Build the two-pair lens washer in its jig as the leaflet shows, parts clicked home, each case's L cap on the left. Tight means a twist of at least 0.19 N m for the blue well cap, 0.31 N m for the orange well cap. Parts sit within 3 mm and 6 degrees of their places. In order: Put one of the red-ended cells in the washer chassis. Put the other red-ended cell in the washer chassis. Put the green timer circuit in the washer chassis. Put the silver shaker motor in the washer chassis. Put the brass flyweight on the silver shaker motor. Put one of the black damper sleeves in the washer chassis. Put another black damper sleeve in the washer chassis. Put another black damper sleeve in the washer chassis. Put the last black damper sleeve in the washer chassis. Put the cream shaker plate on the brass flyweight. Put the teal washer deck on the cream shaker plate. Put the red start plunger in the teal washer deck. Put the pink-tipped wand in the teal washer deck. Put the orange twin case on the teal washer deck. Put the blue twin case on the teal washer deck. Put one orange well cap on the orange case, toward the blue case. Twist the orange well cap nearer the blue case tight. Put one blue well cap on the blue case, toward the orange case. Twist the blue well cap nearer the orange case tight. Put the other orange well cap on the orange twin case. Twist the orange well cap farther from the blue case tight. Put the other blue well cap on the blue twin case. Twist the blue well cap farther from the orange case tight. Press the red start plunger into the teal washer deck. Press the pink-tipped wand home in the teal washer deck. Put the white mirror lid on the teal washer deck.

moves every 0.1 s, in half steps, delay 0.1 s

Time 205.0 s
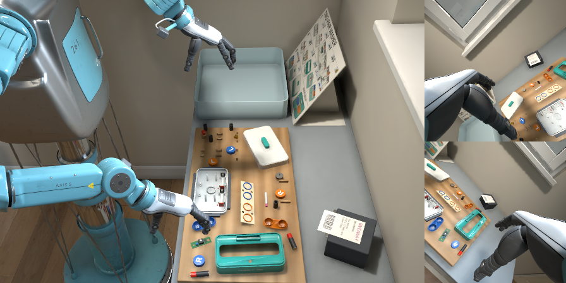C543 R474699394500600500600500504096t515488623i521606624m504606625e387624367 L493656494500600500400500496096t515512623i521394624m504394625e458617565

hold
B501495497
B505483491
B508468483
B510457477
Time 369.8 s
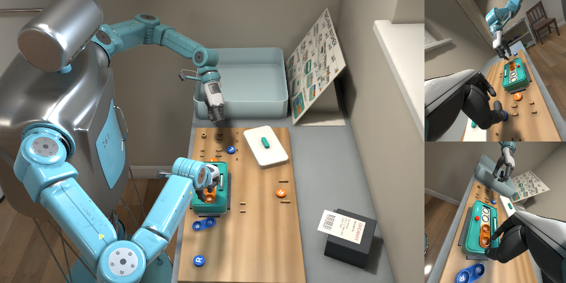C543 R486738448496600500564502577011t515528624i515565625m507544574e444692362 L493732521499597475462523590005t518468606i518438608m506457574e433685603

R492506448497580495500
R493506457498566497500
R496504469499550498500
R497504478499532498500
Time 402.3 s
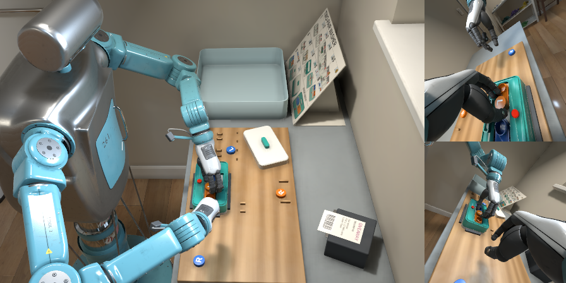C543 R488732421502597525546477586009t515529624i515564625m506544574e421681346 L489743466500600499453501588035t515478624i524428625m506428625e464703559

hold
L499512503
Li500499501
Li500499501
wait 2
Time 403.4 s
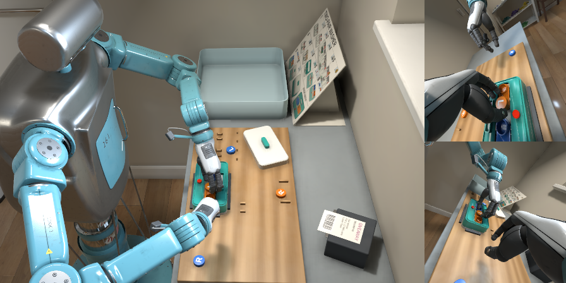C543 R488732421502597525546477586009t515529624i515564625m506544574e421681346 L489742466500600499453501588036t515478624i524427626m506428625e465703559

L500512500
L500514500
L500512500
L499512503
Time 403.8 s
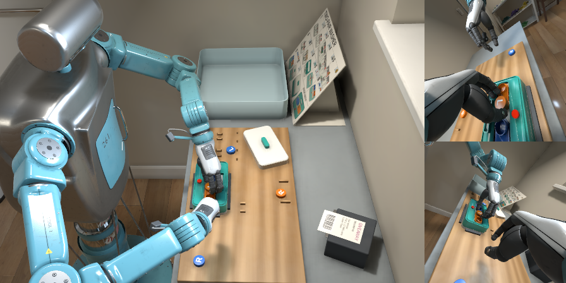C543 R488732421502597525546477586009t515529624i515564625m506544574e421681346 L489744465500600499453501588035t515478624i524429625m506428625e464704559

L499512503i500499501
hold
hold
hold
L499500503i501497501
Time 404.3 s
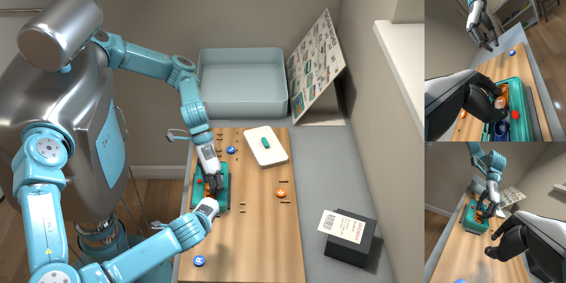C543 R488732421502597525546477586009t515529624i515564625m506544574e421681346 L489744465500600498453502588035t515478624i523429625m506428625e464704559

L498490504
L499490503
hold
L500506500i500501500
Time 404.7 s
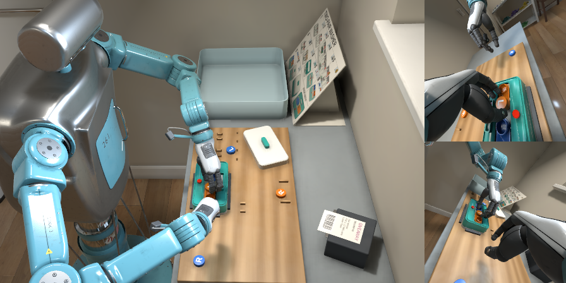C543 R488732421502597525546477586009t515529624i515564625m506544574e421681346 L489742466500600499453501588036t515478624i524427626m506428625e465703559

L500512500
L500514500
L500514500
hold
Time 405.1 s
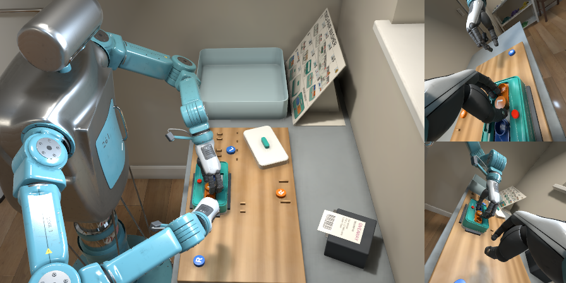C543 R488732421502597525546477586009t515529624i515564625m506544574e421681346 L489743465500600498453502588035t515478624i524429626m506428625e464704559

Li499500500
hold
hold
L501512504i500499500
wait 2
L501500504i500498500
L501490504i500498501
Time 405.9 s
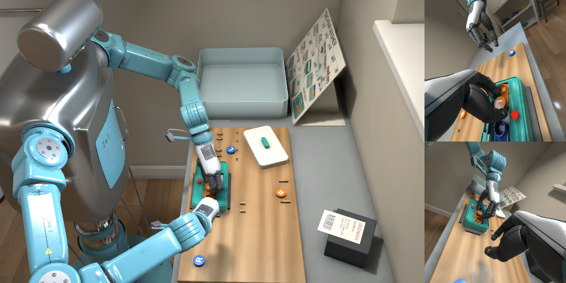C543 R488732421502597525546477586009t515529624i515564625m506544574e421681346 L489744465500600498453502588035t515478624i524428625m506428625e464704559

L501490502
hold
L500506500i500501500
L500512500
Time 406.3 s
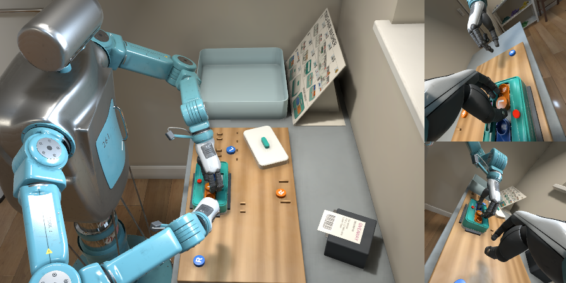C543 R488732421502597525546477586009t515529624i515564625m506544574e421681346 L489742466500600499453501588036t515478624i524427626m506428625e465703559

L500514500i500501500
L500514500i500501500
hold
hold
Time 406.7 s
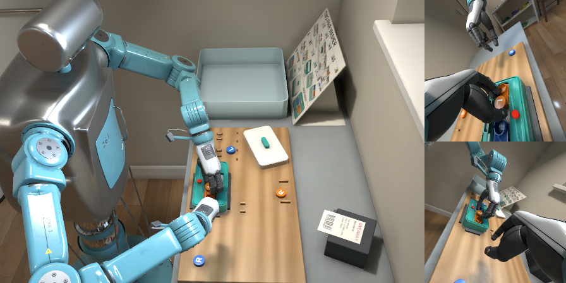C543 R488732421502597525546477586009t515529624i515564625m506544574e421681346 L489744465500600498453502588035t515478624i523428625m506428625e464704559

hold
hold
Li501500500
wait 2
L498500504i500499500
L498490504
L500490500
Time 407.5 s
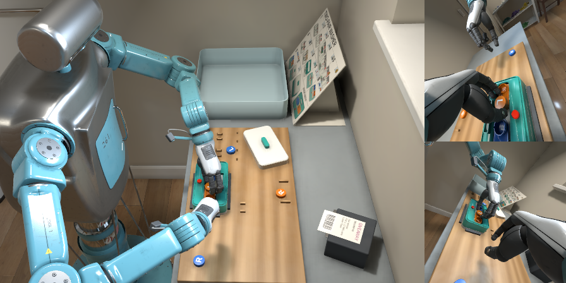C543 R488732421502597525546477586009t515529624i515564625m506544574e421681346 L489743466500600499453501588036t515478624i524428625m506428625e464704559

hold
L500506500
L500512500
L500514500i500501500
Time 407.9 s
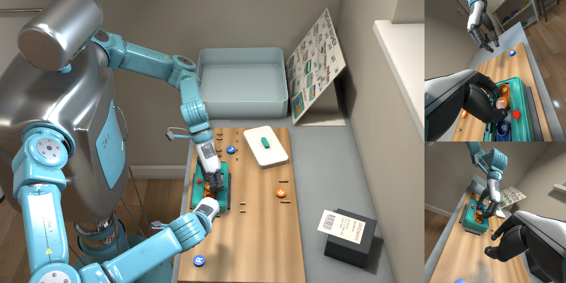C543 R488732421502597525546477586009t515529624i515564625m506544574e421681346 L489743466500600499453500588036t515478624i524427625m506428625e464704558

L500512500
L499512503
hold
Li500500501
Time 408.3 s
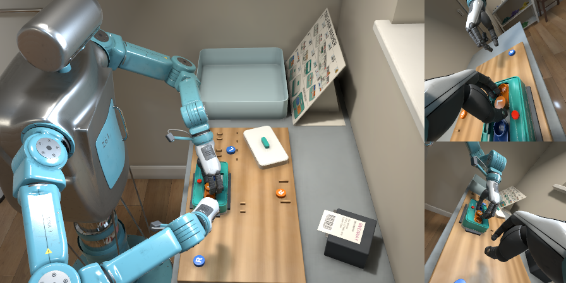C543 R488732421502597525546477586009t515529624i515564625m506544574e421681346 L489744465500600498453502588035t515478624i524428625m506428625e464704559

hold
hold
L499500503i499499501
L499492503
L499490503
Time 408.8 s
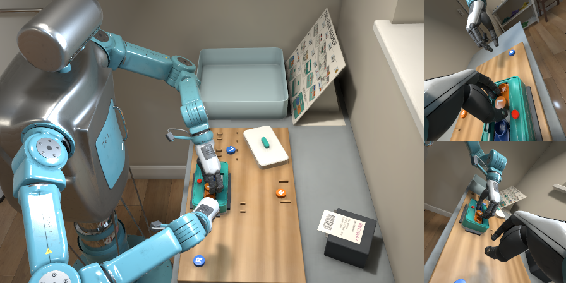C543 R488732421502597525546477586009t515529624i515564625m506544574e421681346 L489743466500600499453501588036t515478624i523428626m506428625e464704559

L500494500i500500499
L500504500e504494499
L500512500
L501514502i501500500
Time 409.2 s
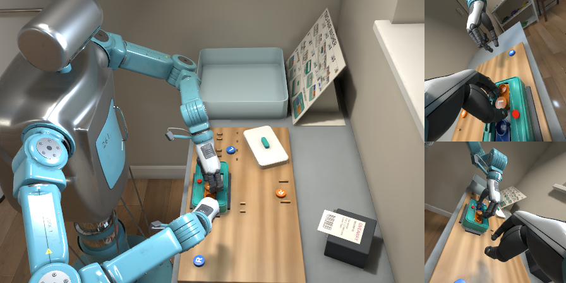C543 R488732421502597525546477586009t515529624i515564625m506544574e421681346 L489743466500600499453500588036t515478624i523428625m506428625e465703559

L500514500
hold
hold
hold
L499490513
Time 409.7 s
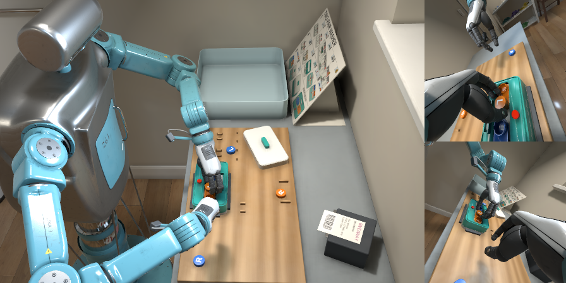C543 R488732421502597525546477586009t515529624i515564625m506544574e421681346 L489744465500600498453502588035t515478624i524429625m506428625e465703559

L500470529501500502500
L504466564493504500500
L507476601488506501500
L510484619486506500500
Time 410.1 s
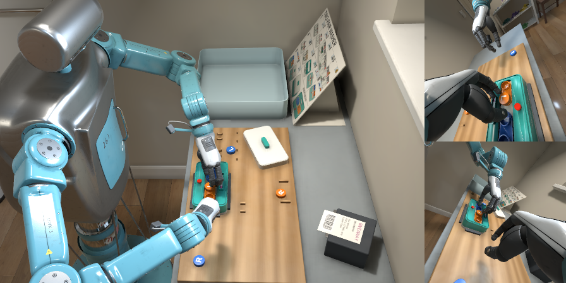C543 R488732421502597525546477586009t515529624i515564625m506544574e421681346 L490739475500600495454504589036t515478624i524428625m506428625e460699573

L509486621484506501500
L509484621484506501500
L510484619486506500500
L508486610487506499500
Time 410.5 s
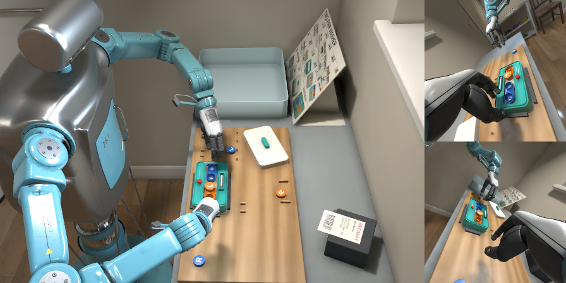C543 R488732421502597525546477586009t515529624i515564625m506544574e421681346 L492735501500599484458515590036t515478624i524428625m506428625e444690595

L508490598488506501500
L506492573491504501500
L504494550493504500500
L502498525
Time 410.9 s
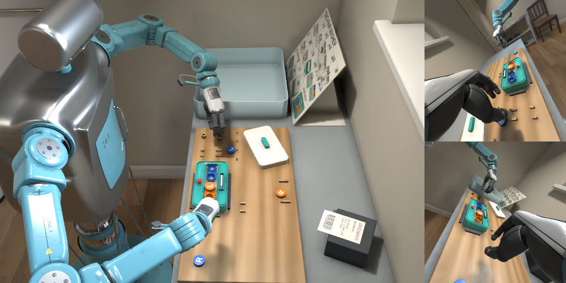C543 R488732421502597525546477586009t515529624i515564625m506544574e421681346 L493733519499597476461522589036t515478624i524428625m506428625e434684603

hold
hold
hold
hold
Rt500499501i500502501m500500501
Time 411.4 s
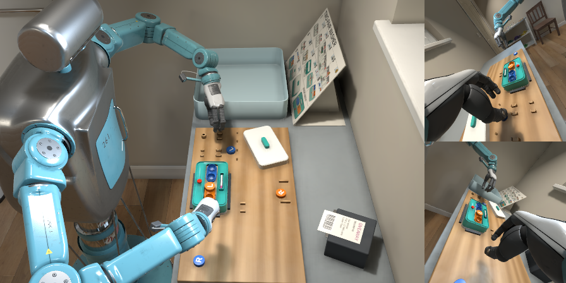C543 R488732421502597525546477586009t515529624i515564625m506544574e421681346 L493732521499597475462523590036t515478624i524428625m506428625e434684603

Rt499490502i500513502m499501511
Rt499476502i503527502m498510532
Rt500465499i506531500m498539547
Rt501468497i506528497m498561538
Ri506517496m502546518
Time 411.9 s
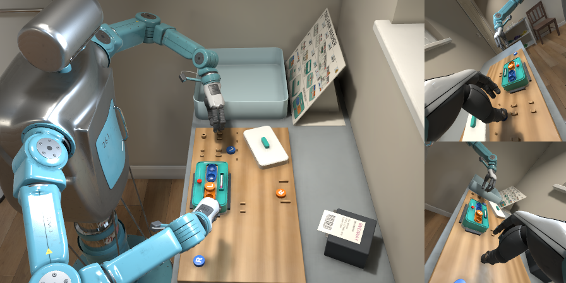C543 R488732421502597525546477586063t515502626i519594627m504565617e421681346 L493732521499597475462523590036t515478624i524428625m506428625e434684603

Rm503529502
Rt500497499i502504499
Ri501503499
hold
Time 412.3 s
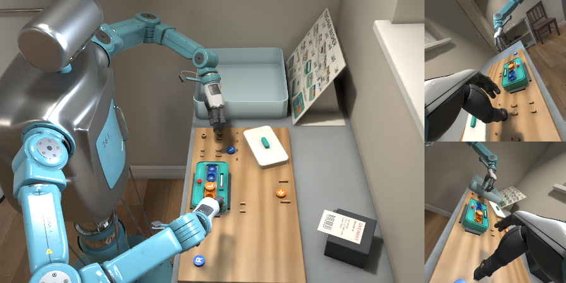C543 R488732421502597525546477586096t515488623i523604625m507605625e421681346 L493732521499597475462523590036t515478624i524428625m506428625e434684603

R501502504500496500500t500508501i500495501m500496500
R500504522498482497500t500514501i500489501m500490500
R502506539493468493500t500515501i500486501m500488500
R503508551491458489500t500513500i500489500m500488500
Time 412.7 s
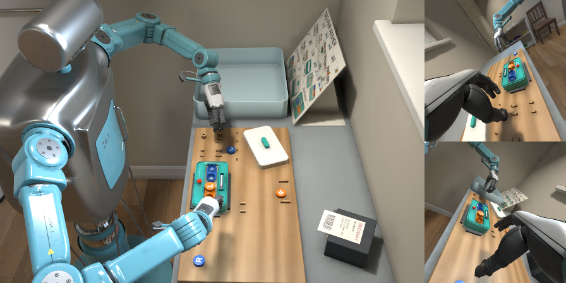C543 R488733424501597524538478590085t516498624i523597626m507599625e426684348 L493732521499597475462523590036t515478624i524428625m506428625e434684603

R503508558491450489500t500513500i500489500m500488500
R501508559490448492500t500514500i500489500m500488500
R501508559490448492500t500514500i500489500m500488500
R502510561490448492500t500511500i500489500m500488500
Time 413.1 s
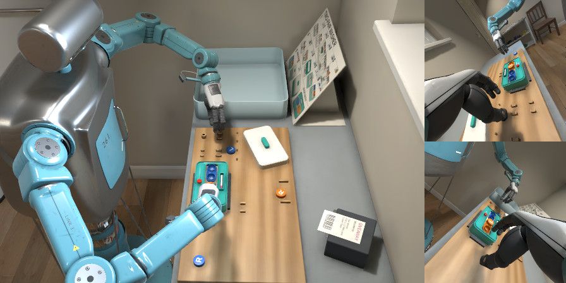C543 R489735436500599517502483599054t515514624i523582626m507584625e440690358 L493732521499597475462523590036t515478624i524428625m506428625e434684603

R502510561490448492500t500499500i500493500
R502508561489448495500t500502499i500498499m500498499e568502570
R501508559489448495500t500501500i500497500m500498500e567496575
R501508559491448497500t500503500i500496500m500496500
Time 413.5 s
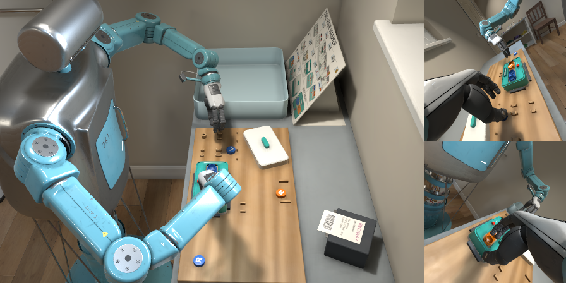C543 R489737449500600509463491592040t515520624i523574625m506575625e455692374 L493732521499597475462523590036t515478624i524428625m506428625e434684603

R501510559491450497500t500503500
R502510561491450497500i500499500m500499500
R501512555492454498500t500499500i501500500m500499500
R501520538493468500500t500501500i500499500m500499500
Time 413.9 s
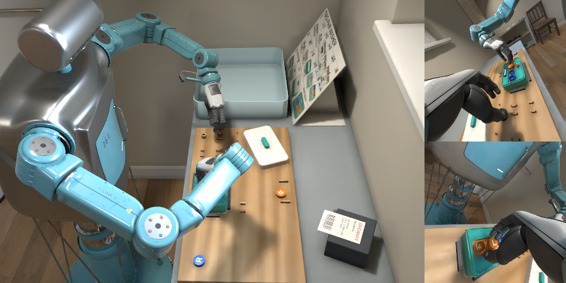C543 R489739462500600503431498572034t515523624i523571626m506572625e466691393 L493732521499597475462523590036t515478624i524428625m506428625e434684603

R502526521497482499500t500505499i500497499m500497499
R500526507t500501500i500501500m500499500
R498520501500498500500i500501500
R500510500m500501501
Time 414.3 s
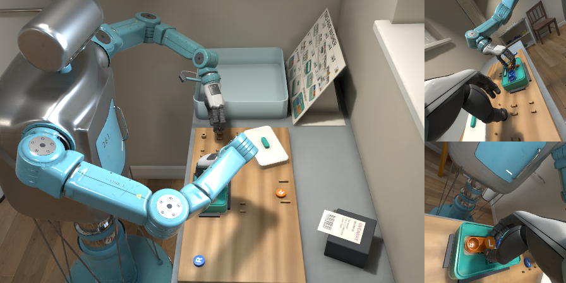C543 R489744466500600501422499563031t516525624i524570625m506570625e467693399 L493732521499597475462523590036t515478624i524428625m506428625e434684603

hold
hold
hold
Rt499498501
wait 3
Rt498498500
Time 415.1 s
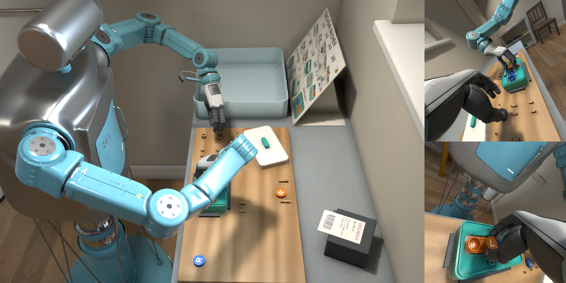C543 R489744466500600500422500563032t516524625i524571625m506571626e467693399 L493732521499597475462523590036t515478624i524428625m506428625e434684603

R503504501t499502500i500498500m500496500
Rt499505500i500495500m500494500
Rm500494500
Rt499505500i500499500m500499500
R500504500t499507499i500501500m500500499
hold
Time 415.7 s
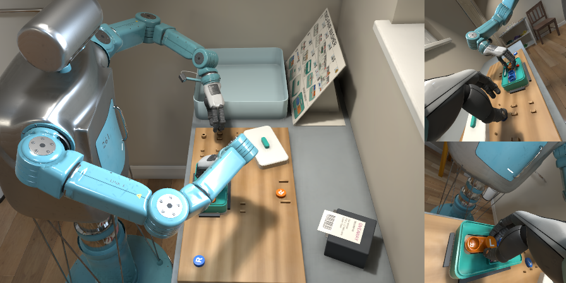C543 R490744466500600500422500563026t516527625i524569626m507568626e467692399 L493732521499597475462523590036t515478624i524428625m506428625e434684603

Rt500510498i499494499m500493498
Rt502526491i498485496m499485495
Rt504539482i497478493m499478491
Rt505543478i497477491m499478489
R500502500500508500500m499478489
R499504498500546500500
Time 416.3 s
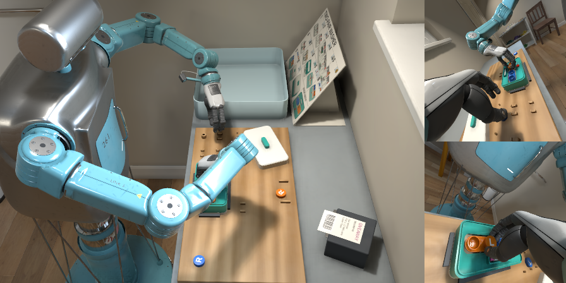C543 R490745466500600500423500564022t516529624i524567625m508566625e467693399 L493732521499597475462523590036t515478624i524428625m506428625e434684603

R499504498500586500500e469512422
R498504497500606500500
R499504498500608500500
R497504499501606502500e454520439
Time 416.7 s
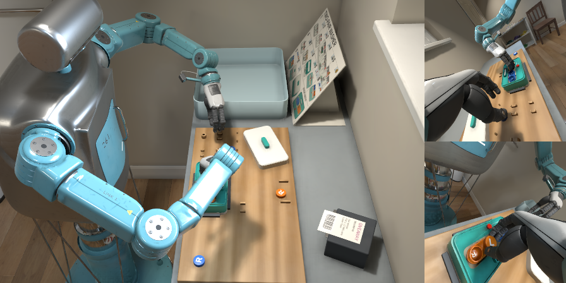C543 R490745466500600499482501598022t515529624i525566625m508566625e459695383 L493732521499597475462523590036t515478624i524428625m506428625e434684603

R497502499501602502500e447548463
R498502501503586501500
R500502500502566499500
R500502500500554500500
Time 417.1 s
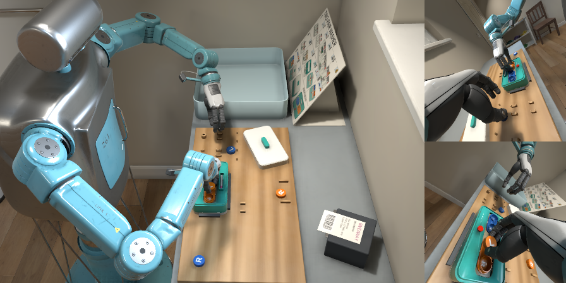C543 R489745466500600500543500590022t515529624i525566625m508566625e451702378 L493732521499597475462523590036t515478624i524428625m506428625e434684603

R501502502500550500500t507543478m497478490
R501500502502532499500
R503502501502514499500
hold
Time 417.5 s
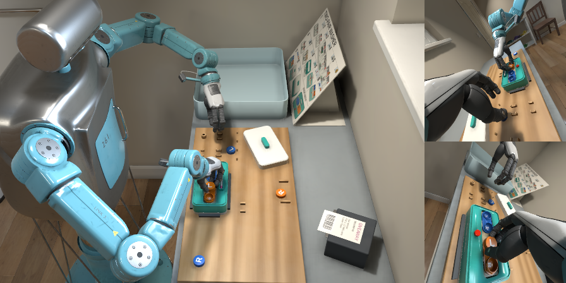C543 R489744466500600500562500578022t514528624i524565625m504564625e449706379 L493732521499597475462523590036t515478624i524428625m506428625e434684603

hold
hold
R506504498498500501500
Rt506535486i498484495m502485494
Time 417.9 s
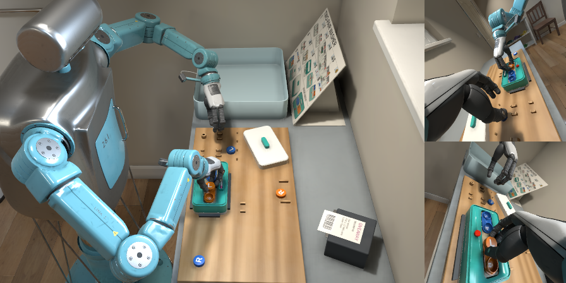C543 R489744466500600500562500579021t515528624i524565625m504564625e450706379 L493732521499597475462523590036t515478624i524428625m506428625e434684603

R506504498501500502500t502512497i499494499m501495498
Rt499500500i500501500m499501500
Rt498499500i499501500m499502500
R502502499t498500499i500502499m499503500
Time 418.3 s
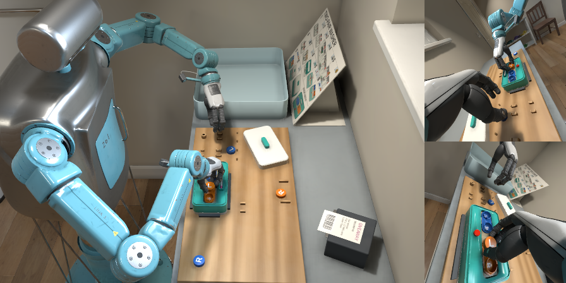C543 R489744466500600501561500579025t515524625i524567625m504563624e450705379 L493732521499597475462523590036t515478624i524428625m506428625e434684603

R503494498498500501500t499500499i500503500m499505501
R503488498500492500500t500496499i500506500m499508501
R503488501500456500500i500504500m501509501
R503490501500420500500t500498500i500502500m501510501e525466498
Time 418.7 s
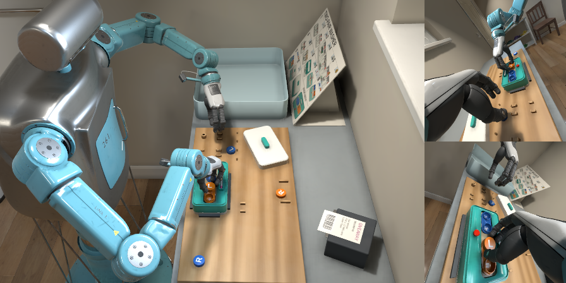C543 R489743466500600500550500587034t515521624i524572625m504570625e451703378 L493732521499597475462523590036t515478624i524428625m506428625e434684603

R503494498500404500500t500501500i500499500m502504500e529470512
R502498499503400501500i500499501m502498500
R501498502503398501500
R501498502500398500500
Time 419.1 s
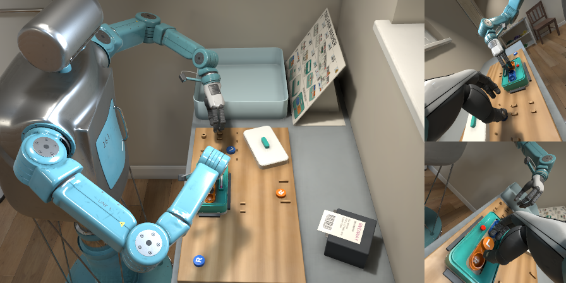C543 R490742466499600500479500598034t515522624i524571625m506572625e458698384 L493732521499597475462523590036t515478624i524428625m506428625e434684603

R501500502500398500500
R498502501502404499500
R498506501502436499500
R500512500500472500500
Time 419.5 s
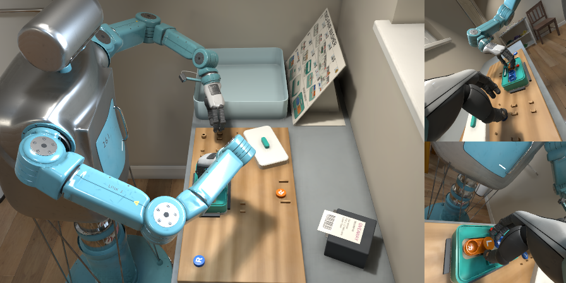C543 R489743466500600501425499566034t515522624i524571626m507571625e466695398 L493732521499597475462523590036t515478624i524428625m506428625e434684603

R502514499499492498500
R502510499499498498500
R500506500
hold
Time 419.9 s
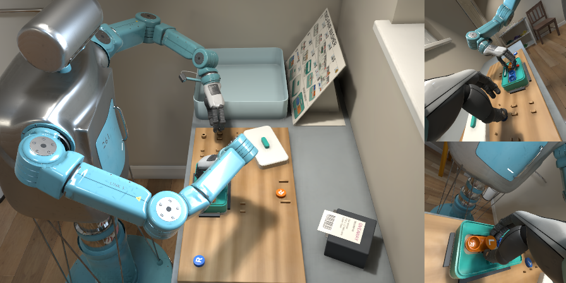C543 R489745466500600500422500563033t515523624i524570626m507571625e466695400 L493732521499597475462523590036t515478624i524428625m506428625e434684603

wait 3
Rt500501500
hold
Rt500504500i500494500m500495500
hold
Rt500504500i500494500m500495500
Rt500499500i499498499m500498500
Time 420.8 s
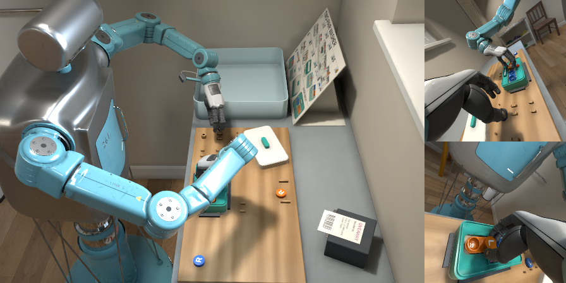C543 R489744466500600500422500563027t516525624i524568626m507567625e466695400 L493732521499597475462523590036t515478624i524428625m506428625e434684603

Rt501515496i498490497m500493497
Rt503532488i497483494m499486494
Rt505543480i497477492m499480491
Rt505541481m499481491
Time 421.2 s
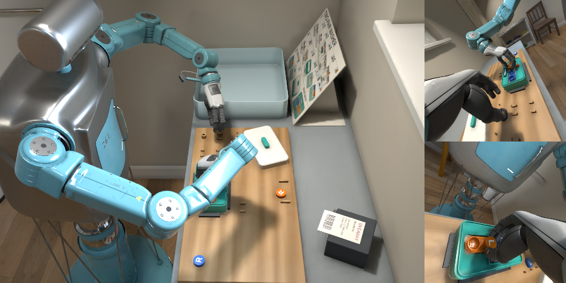C543 R489745466500600500422500563023t515528624i524566625m506566625e466695400 L493732521499597475462523590036t515478624i524428625m506428625e434684603

R501502497500524500500i497476491m499480491
R501504497500566500500
R499502498500584500500t505540480e468516427
R499502498500570500500
